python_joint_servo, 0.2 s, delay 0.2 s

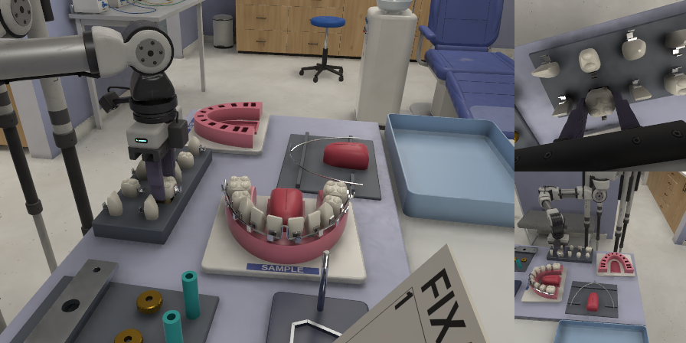R joints 64 88 -90 115 -92 91 -149, 683 -47 55, 0 0 -100, -36 93 0, 40. Torso joints 627. Base. Camera 1114 -470 414, -44 75 -49, 86 51 1
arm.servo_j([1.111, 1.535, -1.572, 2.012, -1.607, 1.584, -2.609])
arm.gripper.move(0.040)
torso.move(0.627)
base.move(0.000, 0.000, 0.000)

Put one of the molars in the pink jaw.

arm.servo_j([1.103, 1.616, -1.460, 1.998, -1.481, 1.652, -2.398])
arm.gripper.move(0.032)
